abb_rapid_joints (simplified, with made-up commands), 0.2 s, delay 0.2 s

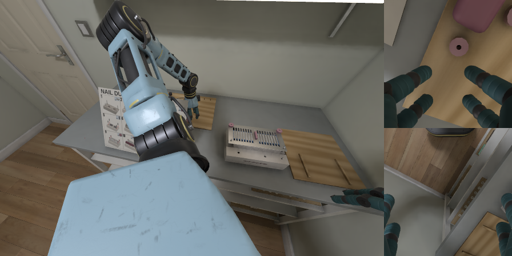R joints 108 22 -87 99 108 -97 -12, 410 -21 275, 0 0 -100, 0 100 0, 112, tips 19 -66 131, 19 66 131, -19 66 131, -19 -66 131. L joints 21 124 -70 104 125 -40 -123, 246 597 67, 9 -1 -100, 7 100 0, 34, tips 19 25 131, 19 -25 131, -19 -25 131, -19 25 131. Torso joints 700. Base. Head 72 49. Camera 76 77 577, 20 63 -75, 95 -30 0
T_ROB_R: MoveAbsJ [107.8,22.0,-86.9,98.8,108.0,-96.8,-11.7], v10, fine, tool0;
T_ROB_R: g_MoveTo 111.7;
T_ROB_R: Set_thumb [18.6,-65.9,131.2];
T_ROB_R: Set_index [18.6,65.7,131.2];
T_ROB_R: Set_middle [-18.6,65.7,131.2];
T_ROB_R: Set_ring [-18.6,-65.7,131.2];
T_ROB_L: MoveAbsJ [20.8,123.9,-69.6,104.0,125.2,-40.1,-123.2], v10, fine, tool0;
T_ROB_L: g_MoveTo 34.0;
T_ROB_L: Set_thumb [19.0,25.1,131.2];
T_ROB_L: Set_index [18.6,-25.1,131.2];
T_ROB_L: Set_middle [-18.6,-25.5,130.8];
T_ROB_L: Set_ring [-18.6,25.1,130.9];
Set_torso [700.0];
Set_base [0.0,0.0,0.0];
Set_head [72.3,48.8];

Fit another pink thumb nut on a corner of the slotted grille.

T_ROB_R: MoveAbsJ [107.8,22.0,-86.9,98.8,107.9,-96.8,-11.7], v10, fine, tool0;
T_ROB_L: MoveAbsJ [20.7,122.6,-73.4,101.6,126.3,-37.1,-120.8], v80, fine, tool0;
T_ROB_L: g_MoveTo 34.2;
T_ROB_L: Set_thumb [18.8,24.4,131.4];
T_ROB_L: Set_index [18.6,-25.3,131.2];
T_ROB_L: Set_middle [-18.6,-25.5,130.7];
T_ROB_L: Set_ring [-18.6,24.8,130.8];
Set_base [0.1,0.0,0.0];
